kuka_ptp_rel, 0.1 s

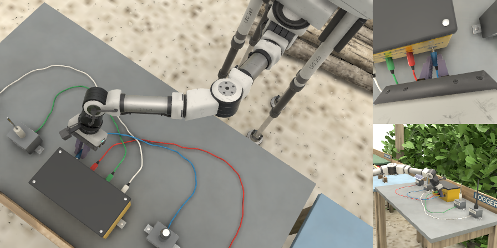R joints -7 100 98 61 102 73 120, 947 -253 58, 48 4 -88, 6 -100 -1, 14. Torso joints 563. Base. Camera 1099 118 1236, -35 -14 -93, -61 78 11

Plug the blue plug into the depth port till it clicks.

PTP_REL {A1 0.61, A2 -0.29, A3 0.02, A4 -1.62, A5 -0.12, A6 -0.23, A7 1.00}
GRIP(0.0)
SET_base({forward -0.4, left 0.0, turn_left -0.02})
